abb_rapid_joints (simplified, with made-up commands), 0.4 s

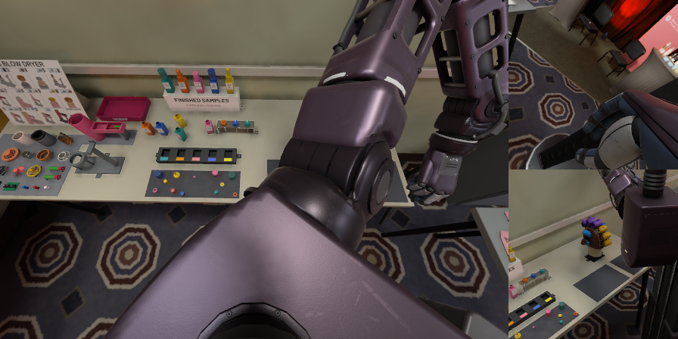R joints -36 120 -107 120 -149 -41 95, -126 -392 1135, 0 0 -100, -52 85 0, 18, tips 12 24 105, 20 55 105, 6 55 105, -8 34 55, -18 33 50. Torso joints 853. Base. Head -51 66. Camera 86 -50 1551, 26 -31 -91, -78 -63 0
MoveAbsJ [-35.7,120.3,-107.0,120.2,-149.0,-40.7,94.7], v10, fine, tool0;
g_MoveTo 18.5;
Set_thumb [12.4,23.8,104.9];
Set_index [19.7,54.9,105.0];
Set_middle [5.6,54.9,105.2];
Set_ring [-8.2,33.7,55.3];
Set_little [-17.5,33.0,49.8];
Set_torso [853.4];
Set_base [0.0,0.0,0.0];
Set_head [-51.1,66.0];

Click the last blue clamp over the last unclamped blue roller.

MoveAbsJ [-35.7,120.3,-107.1,120.2,-148.9,-40.7,94.6], v150, fine, tool0;
g_MoveTo 18.8;
Set_thumb [12.4,23.9,104.9];
Set_middle [5.6,55.4,105.3];
Set_ring [-8.2,33.7,54.5];
Set_little [-17.3,33.1,49.9];
Set_base [-14.3,-9.6,7.0];
Set_head [-50.9,65.9];
